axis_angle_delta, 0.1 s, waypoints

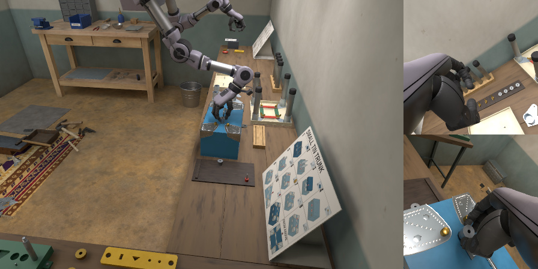R 433 -352 974, 0 1 -100, -89 -45 0, 17, tips 14 29 124, 22 62 125, 5 59 125, -12 42 56, -28 40 51. L 460 360 1203, 5 0 -100, -100 -8 -5, 7, tips 15 -31 108, 22 -62 109, 5 -43 74, -11 -40 66, -27 -38 59. Base. Camera 493 -1489 1623, -12 83 -55, 99 14 0

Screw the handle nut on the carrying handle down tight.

right position: 0.2 -0.2 0.1; rotation: -0.22 -0.97 -0.12 0.2; gripper: 1.5; thumb: 0.0 -0.1 0.0; index: 0.0 0.1 0.0; middle: 0.0 0.1 0.0; ring: 0.0 -0.1 0.0; little: 0.0 -0.1 0.1
left position: 0.0 0.0 0.0; gripper: 0.7; thumb: 0.0 -0.1 0.0; index: 0.0 0.0 0.0; middle: 0.0 0.0 -0.1; ring: 0.0 0.0 -0.1; little: 0.0 0.0 0.0
base: 0.0 0.0 0.0
